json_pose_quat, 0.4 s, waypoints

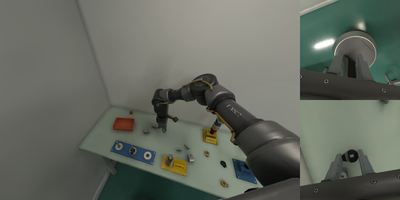R 555 -212 64, -7 -16 -98, -90 43 0, 35. L 190 260 18, 0 0 -100, 50 -87 0, 30. Base. Camera 132 -16 747, 73 -15 -67, -21 -98 0
{"right": {"position": [0.555, -0.212, 0.064], "rotation": [0.073, 0.530, -0.844, 0.048], "gripper": 0.035}, "left": {"position": [0.190, 0.260, 0.018], "rotation": [0.000, -0.966, -0.259, 0.000], "gripper": 0.030}, "base": [0.000, 0.000, 0.000]}

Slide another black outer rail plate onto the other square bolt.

{"right": {"position": [0.544, -0.117, 0.084], "rotation": [0.045, 0.847, -0.524, 0.075], "gripper": 0.000}, "left": {"position": [0.190, 0.260, 0.019]}, "base": [0.000, 0.000, -0.001]}
